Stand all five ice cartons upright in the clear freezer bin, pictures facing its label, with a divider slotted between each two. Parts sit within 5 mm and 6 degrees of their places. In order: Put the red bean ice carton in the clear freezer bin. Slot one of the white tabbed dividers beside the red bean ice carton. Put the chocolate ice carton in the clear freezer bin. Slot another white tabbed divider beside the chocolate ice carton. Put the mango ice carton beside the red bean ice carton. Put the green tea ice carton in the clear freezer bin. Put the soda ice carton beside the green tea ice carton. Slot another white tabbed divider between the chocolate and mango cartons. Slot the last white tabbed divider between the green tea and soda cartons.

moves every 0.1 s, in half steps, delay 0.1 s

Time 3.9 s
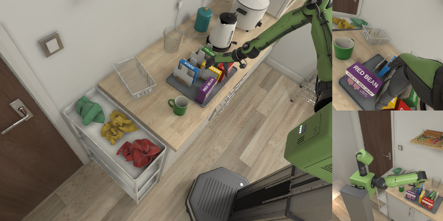C559 R594717450500600500410500543096t515488623i521606624m504606625r487607622e658609438

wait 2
Ri501500500r500489501
Ri502500500m501500500r500458494
Ri502500500m502500500r502437467
Rm502500500r503451448
Rr502480459
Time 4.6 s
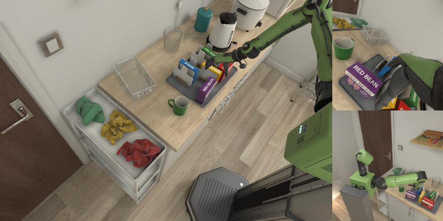C559 R594717450500600500410500543096t515488623i523605624m505606625r489549601e658609438

Rr501497481
Rr500499493
Rt500501500i500498501m500499500r500500494
R496496495496502503500t500509501i500488501m500491500r500501496
R490490488490504506500t500511501i500486501m500488500
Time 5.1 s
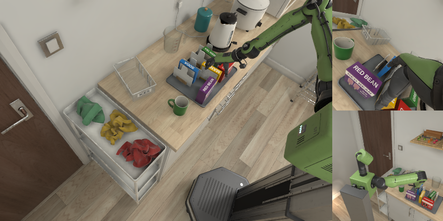C559 R594717450500600500410500543096t515489623i523604625m506605625r490540567e658609438

R483480477479508509500t500514501i501489500m500488500
R476470469469514515500t500512500i501497500m500488500
R475464466465516520500t500505500i500496500m500495500
R481464467464516522500t500504500i500496500m500495500
R489472474470512518500
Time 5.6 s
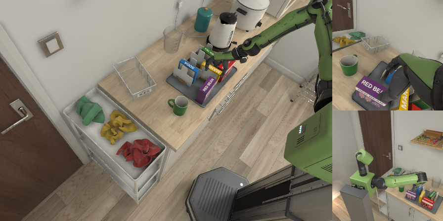C559 R588711443486597478415500552068t515506624i524589626m506589625r490540566e662609437

R493482483480508512500t500505500i500501500
R496490491489506508500t500509500i500499500m500496500r500500498
Rt500499500m501500500r500499500
Rm500501500r500500501
Rm500502500r500500501
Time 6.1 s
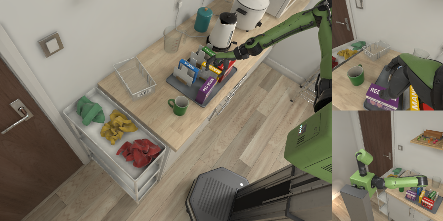C559 R586707439477591466418500558060t515510625i524586626m506585625r490540565e670612437

hold
R500504500
R500514500e500514500
R500530500e500530500
R498544499e497540501
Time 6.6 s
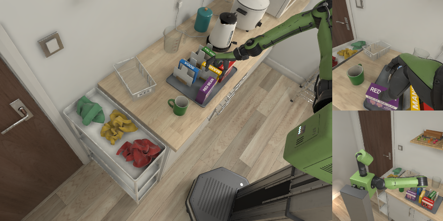C559 R587709439477591467418500557064t515507624i524586626m506586625r490540566e670613437

R497556501e496546500
R497556501e497546501
R496554500e498546499
R496552500e500546500
R496550500e500546500
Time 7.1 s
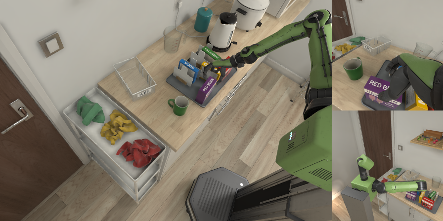C559 R587722439477592467418501558064t515507624i524586626m506586625r490540566e669625437

R496550500e500546500
R496552500e500546500
R496550500e500546500
R496540500e500544500
R496524500e501532498
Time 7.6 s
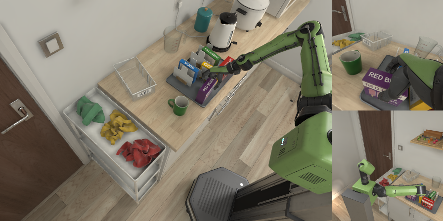C559 R587735439477592467418501558064t515507624i524586626m506586625r490540566e669638437

Re500512500
hold
R501500498
hold
hold
Rt502512500i497494500m498495500
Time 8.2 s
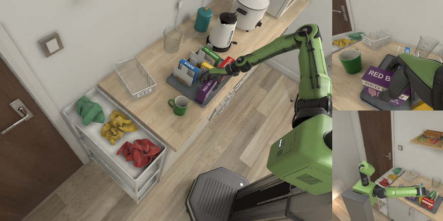C559 R587736439477591467418500557064t515507624i524586626m506586625r490540566e670642437

Rt501512501i499497501m498497502
Rt501512500i501493500m498494499
Rt501512500i502493500m499493499
Rt500512499i501493500
Rt499513499i500493500m499494499
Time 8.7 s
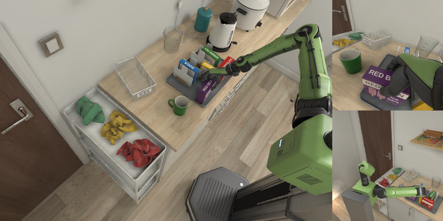C559 R587736439477591467418500557045t516519625i524579626m504580625r490540566e670642437

Rt498513499m499494499
hold
hold
Rt499513498
hold
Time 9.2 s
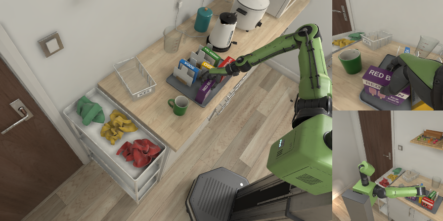C559 R586736439477591467418500558044t515520626i524579626m503579625r490540566e669641437

hold
R501498498
R501488498e500488500
R501472498e500474500
R500456500e500460500
R501442498e503454499
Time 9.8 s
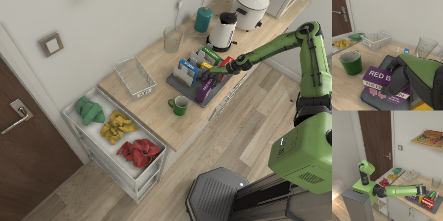C559 R586733439477591466418500558044t514520626i524579626m503580626r490540566e670639437

R501436498e503452499
R503440499e500452500
R504444500e500452500
R505446498e500454500
R505446498e500454500
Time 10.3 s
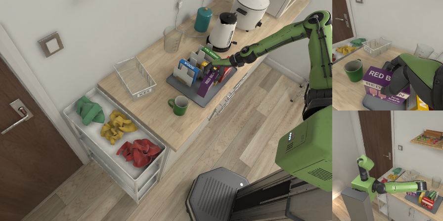C559 R586719439476591466418499557044t513520626i524579626m503580626r490540566e670626437

R505448498e500454500
R505450498e500454500
R505458498e498456499
R505470498e497466501
R503486499e498486499
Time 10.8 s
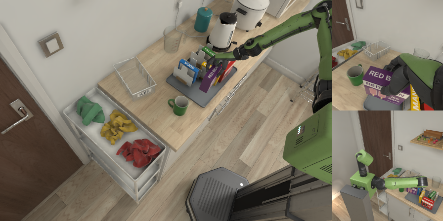C559 R586707439476591467418500557044t514520626i524579626m503580626r490540566e670614437

Re498500499
hold
hold
hold
B500500502
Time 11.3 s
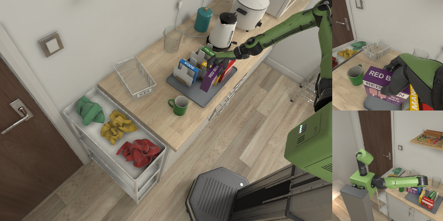C559 R587707439477591466418500558044t513520626i524579626m503580626r490540566e670612437

B500500510
B500500525
B500500542
R495498497 B500500555
B500500565
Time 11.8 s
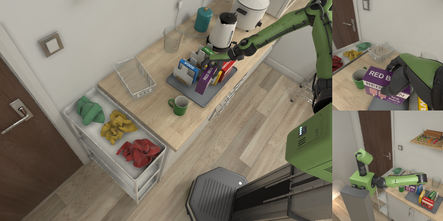C559 R576707433479591465414500550044t513520626i524579626m502580626r490540566e662612438

B500500571
R500498497 B500500575
B500500573
B500500568
B500500561
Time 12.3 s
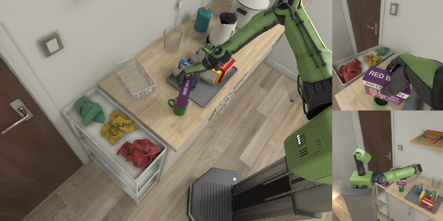C559 R546707409489591461404500527044t513520626i524579626m502580626r490540566e628611436

B500500550
B500500535
R501498502 B500500518
B503500507
R502500503 B512500508
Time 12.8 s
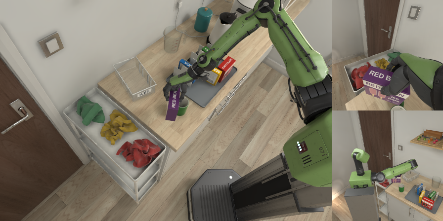C559 R533707393495591460401500513044t513520626i524579626m502580626r490540566e608611430

B526500518
B539501529
B550502537
R487502494 B558502543
B563503544
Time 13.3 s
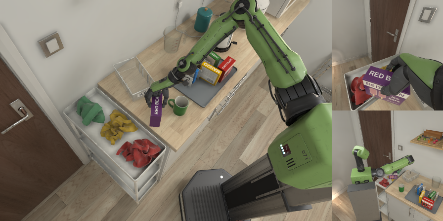C559 R508707381498591459400500504044t513520626i524579626m502580626r490540566e584612425

B564503546
B563503545
R501498497 B557502540
B549502535
B537501527
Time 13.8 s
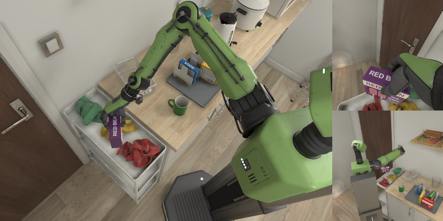C559 R466707353505591460401501488044t513520626i524579626m502580626r490540566e534612409

B525501517
R509494503 B512500507
R508496504
hold
hold
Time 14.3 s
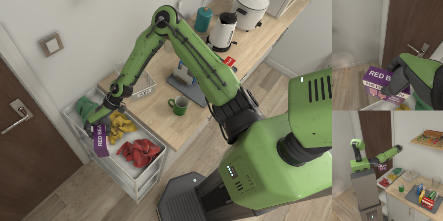C559 R456707345507591460401500484044t513520626i524579627m502580626r490540566e517612401

hold
hold
R489502518500504500500 B500500500
R480506544500506500500
R467512575500512500500
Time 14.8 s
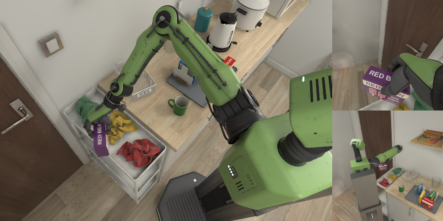C559 R455707347506591460401500486044t513520626i524579626m502580626r490540566e517612401

R459518601500516500500
R459518616500518500500
R465514620500518500500
R474508622500520500500
R485506623502520499500
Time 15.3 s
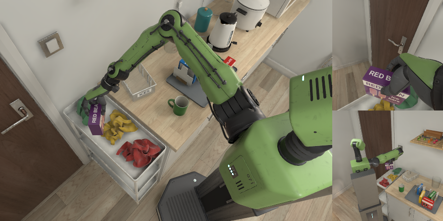C559 R445711375501591459400501500044t513520626i524579627m502580626r490540566e522618405

R492504624502520499500
R498502625502522499500
R506500624500524500500
R514498624501524502500
R522496621501524502500
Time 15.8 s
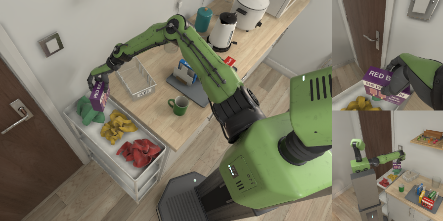C559 R445712408493591459402501520044t513520626i524579627m502580626r490540566e527624408

R528494619502526499500
R534492619502528499500
R540492617502530499500
R545492616500534500500
R551492614500536500500
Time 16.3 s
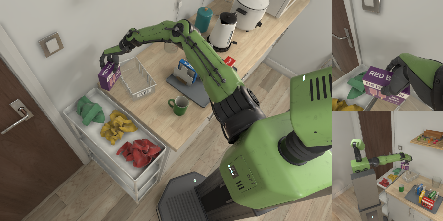C559 R453711440483591462410501543044t513520626i524579626m502580626r490540566e533630411

R556494610500540500500
R558496608500546500500
R552502597500552500500
R545508580502554499500
R530512553501544497500
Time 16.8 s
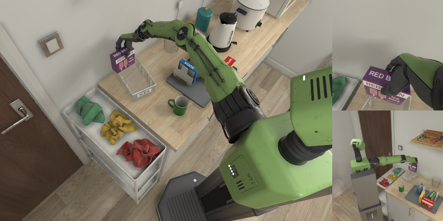C559 R467711467469591471435502576044t513520626i524579627m502580626r490540566e539635413

R517510526500528500500
R504506507500512500500
hold
hold
hold
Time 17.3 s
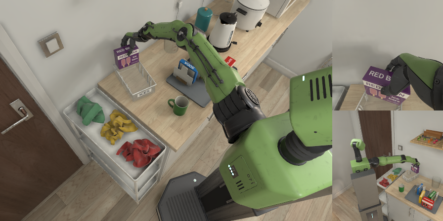C559 R470713473465591477449502586044t513520626i524579627m502580626r490540566e539635413

R502500499
R502514499e500516500
R500532500e500532500
R500546500e500546500
R498552501e500548500
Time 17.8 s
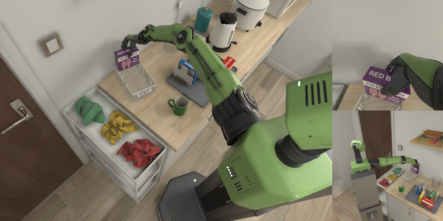C559 R470718473465591477449502586044t513520626i524579627m502580626r490540566e540638413

R498552501e502548499
R500548500e500546500
R500540500e497544499
R499526503e496534499
hold
